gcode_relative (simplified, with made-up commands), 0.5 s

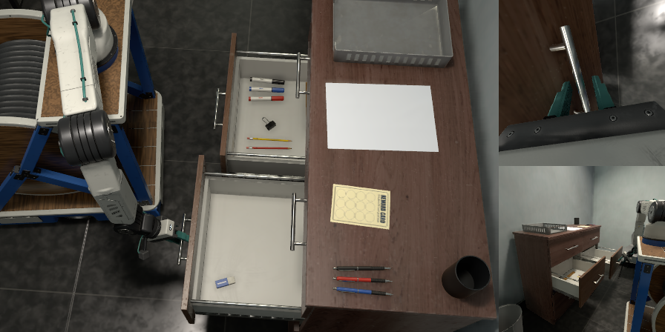R 474 -507 472, 64 -7 -77, -76 9 -64, 36. Camera 649 -1037 2155, 3 42 -91, 100 -5 1

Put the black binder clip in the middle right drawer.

G91 G1 X-25.9 Y7.4 Z40.7 A-0.1 B0.6 C0.5 S35.6
